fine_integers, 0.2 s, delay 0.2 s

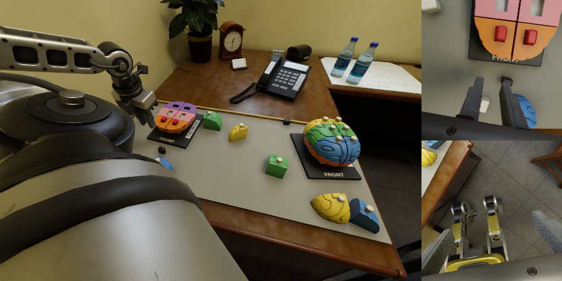R 299 -165 1103, 0 0 -100, 0 -100 0, 110. L 181 541 873, 15 9 -99, 49 -87 -1, 24. Base. Head 54 45. Camera 87 66 1232, 41 58 -71, 81 -58 0
29899,-16459,110338,31409,9,8,11000,18147,54139,87344,-29850,-7725,-2532,2382,0,0,0,9485,7841

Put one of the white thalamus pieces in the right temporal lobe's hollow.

29929,-16458,110294,31412,3,1,11000,11787,50388,84263,-30779,-6096,-177,2982,-12,-1,0,9477,7842
